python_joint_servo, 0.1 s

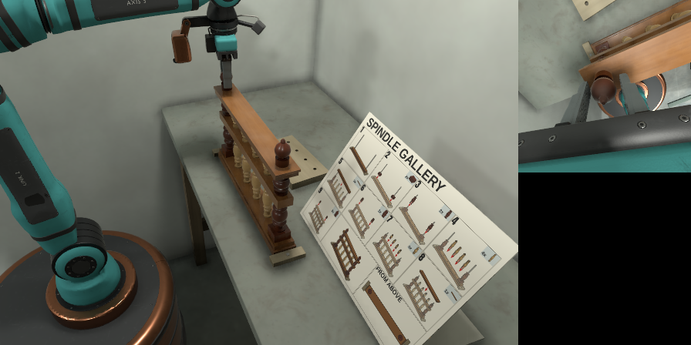R joints -14 -12 101 0 91 -166, 515 113 261, 0 0 -100, 0 -100 0, 42. Camera 413 -864 718, 15 78 -61, 98 -19 0
arm.servo_j([-0.246, -0.212, 1.764, -0.004, 1.590, -2.899])
arm.gripper.move(0.042)

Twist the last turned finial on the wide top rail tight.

arm.servo_j([-0.245, -0.212, 1.764, -0.004, 1.591, -2.900])
arm.gripper.move(0.002)
